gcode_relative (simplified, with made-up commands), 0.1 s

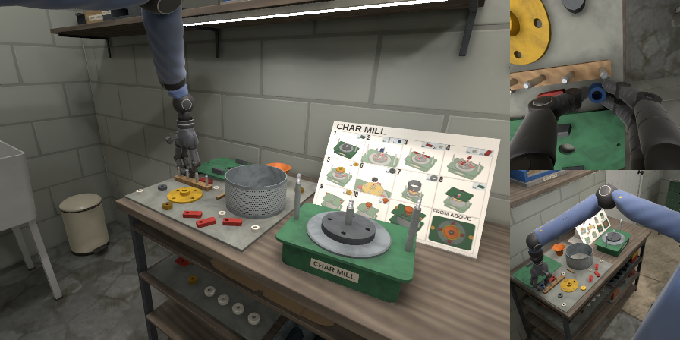R 834 199 37, 1 0 -100, -5 100 0, 20, tips 0 -20 176, 15 21 177, -15 22 178. Base. Camera 351 -758 433, 61 71 -35, 76 -65 1

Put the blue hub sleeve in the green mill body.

G91 G1 X0.3 Y-4.0 Z7.0 A0.0 B0.0 C0.0 S4.9
